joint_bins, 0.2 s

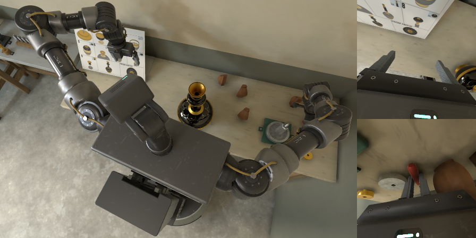R joints 84 38 -125 58 -68 -9 30, 559 -572 16, -4 -46 -89, 100 -8 0, 15. L joints 125 61 -124 123 -79 12 -22, 417 414 233, 0 0 -100, 17 -99 0, 106. Torso joints 746. Base. Camera -46 -128 1098, 30 19 -93, 41 -91 -5

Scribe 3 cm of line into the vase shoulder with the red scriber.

129 129 128 130 127 127 129 0 128 128 128 128 128 128 128 245 128 128 128 128
